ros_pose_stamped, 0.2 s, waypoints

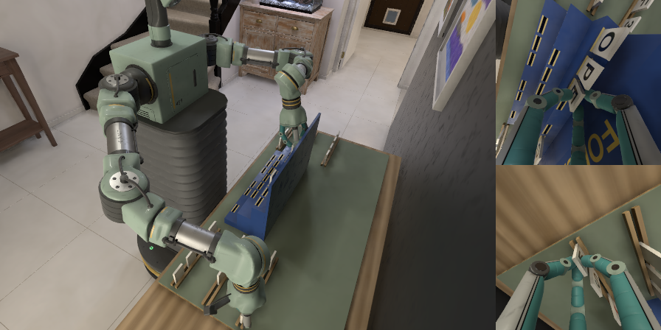R 598 -441 66, 5 0 -100, -50 87 -2, 5, tips 0 -11 145, 12 6 146, -7 2 146. L 499 90 196, 24 1 -97, 49 86 13, 20, tips 0 18 147, 16 -9 147, -16 -9 147. Base. Camera 704 -700 804, -33 67 -67, 88 48 4
right_pose: {position: {x: 0.5984, y: -0.4414, z: 0.0664}, orientation: {x: -0.258, y: 0.966, z: -0.005, w: 0.026}}
right_gripper: {position: 0.0052}
right_thumb: {thumb_x: 0.0000, thumb_y: -0.0108, thumb_z: 0.1453}
right_index: {index_x: 0.0118, index_y: 0.0065, index_z: 0.1464}
right_middle: {middle_x: -0.0072, middle_y: 0.0024, middle_z: 0.1458}
left_pose: {position: {x: 0.4990, y: 0.0905, z: 0.1959}, orientation: {x: 0.262, y: 0.957, z: 0.037, w: 0.115}}
left_gripper: {position: 0.0204}
left_thumb: {thumb_x: 0.0000, thumb_y: 0.0179, thumb_z: 0.1467}
left_index: {index_x: 0.0159, index_y: -0.0093, index_z: 0.1468}
left_middle: {middle_x: -0.0158, middle_y: -0.0092, middle_z: 0.1465}
base: {forward: 0.0000, left: 0.0000, turn_left: 0.000}

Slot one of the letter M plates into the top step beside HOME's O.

right_pose: {position: {x: 0.5987, y: -0.4416, z: 0.0679}, orientation: {x: -0.258, y: 0.966, z: -0.005, w: 0.026}}
right_gripper: {position: 0.0000}
right_thumb: {thumb_x: 0.0000, thumb_y: 0.0005, thumb_z: 0.1399}
right_index: {index_x: -0.0048, index_y: -0.0023, index_z: 0.1366}
right_middle: {middle_x: 0.0078, middle_y: -0.0044, middle_z: 0.1359}
left_pose: {position: {x: 0.4992, y: 0.0904, z: 0.1978}, orientation: {x: 0.262, y: 0.957, z: 0.037, w: 0.115}}
left_thumb: {thumb_x: 0.0000, thumb_y: 0.0183, thumb_z: 0.1467}
left_index: {index_x: 0.0158, index_y: -0.0092, index_z: 0.1471}
left_middle: {middle_x: -0.0161, middle_y: -0.0094, middle_z: 0.1461}
base: {forward: 0.0001, left: -0.0001, turn_left: 0.000}
